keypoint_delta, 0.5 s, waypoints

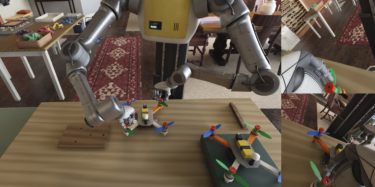R -92 629 593, 0 100 0, 46 0 89, 12, tips 16 37 134, 27 64 135, 6 66 135, -11 46 60. L 104 629 791, 0 100 0, 82 0 -57, 28, tips 15 -28 134, 26 -72 135, 7 -73 135, -11 -43 71. Base. Camera 1532, -2 59 80, 100 3 0

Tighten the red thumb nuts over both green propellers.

R502500498507501511494501491t499521492i497490497m500489495r500500500 L498499501479501514523501485t501488499i500508499m500508499r500500500 B500500500
